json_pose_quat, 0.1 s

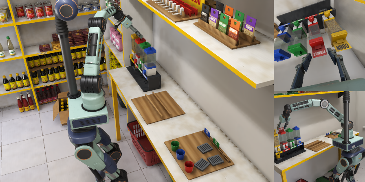R 451 584 360, 65 8 -75, -12 99 1, 69. Base. Camera -9 -1430 1226, 17 81 -56, 97 -23 -3
{"arm": {"position": [0.451, 0.584, 0.360], "rotation": [0.349, -0.054, 0.935, 0.023], "gripper": 0.069}, "base": [0.000, 0.000, 0.000]}

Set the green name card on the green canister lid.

{"arm": {"position": [0.434, 0.577, 0.381]}}
